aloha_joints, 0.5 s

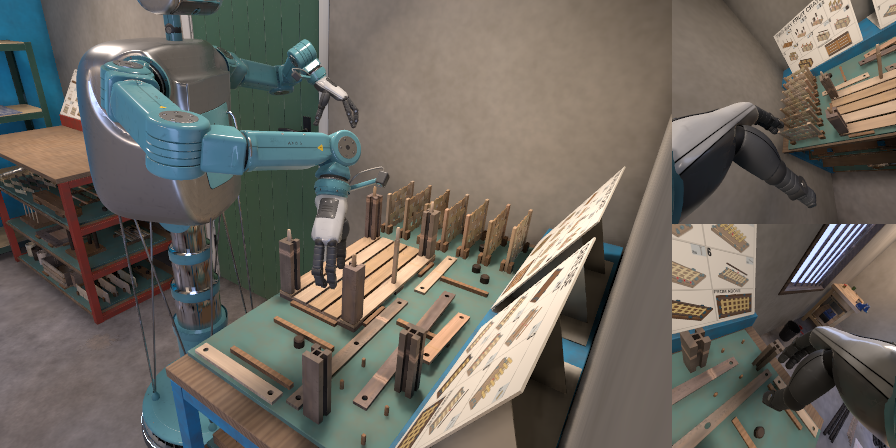R joints 81 52 -88 91 56 -107 140, 486 -410 238, 9 2 -100, -20 -98 -4, 49, tips 15 14 125, 22 79 126, 4 79 125. L joints 56 65 -39 139 59 -94 59, 397 265 362, 0 0 -100, -100 1 0, 96, tips 15 12 123, 21 -106 124, 4 -106 125. Torso joints 420. Base. Camera 567 -1089 655, -11 90 -43, 99 13 2
[0.978, 1.143, -0.679, 2.419, 1.032, -1.645, 1.029, 1.00, 0.015, 0.012, 0.123, 0.021, -0.106, 0.124, 0.004, -0.106, 0.125, 1.407, 0.907, -1.536, 1.585, 0.986, -1.859, 2.446, 0.52, 0.015, 0.014, 0.125, 0.022, 0.079, 0.126, 0.004, 0.079, 0.125, 0.420, 0.000, 0.000, 0.000]

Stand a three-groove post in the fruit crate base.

[0.976, 1.143, -0.680, 2.420, 1.030, -1.643, 1.029, 1.00, 0.015, 0.012, 0.123, 0.021, -0.106, 0.124, 0.004, -0.106, 0.125, 1.332, 0.906, -1.509, 1.175, 1.007, -1.793, 2.346, 0.52, 0.015, 0.015, 0.125, 0.022, 0.079, 0.126, 0.004, 0.079, 0.125, 0.421, 0.000, 0.000, 0.000]
